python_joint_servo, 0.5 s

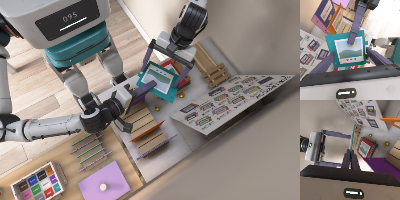R joints 71 27 -71 93 120 -47 40, 450 128 216, -11 93 -36, 4 -36 -93, 5. L joints 101 57 -84 108 112 -84 -4, 435 174 215, 4 -37 -93, -85 -50 16, 128. Torso joints 283. Base. Camera 664 -62 859, -25 22 -94, 57 82 4
right.servo_j([1.232, 0.463, -1.231, 1.624, 2.090, -0.819, 0.698])
right.gripper.move(0.005)
left.servo_j([1.769, 0.990, -1.465, 1.887, 1.952, -1.466, -0.077])
left.gripper.move(0.128)
torso.move(0.283)
base.move(0.000, 0.000, 0.000)

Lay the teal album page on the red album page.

right.servo_j([1.232, 0.463, -1.230, 1.624, 2.090, -0.819, 0.697])
right.gripper.move(0.000)
left.servo_j([1.756, 0.989, -1.469, 1.893, 1.941, -1.451, -0.074])
left.gripper.move(0.122)
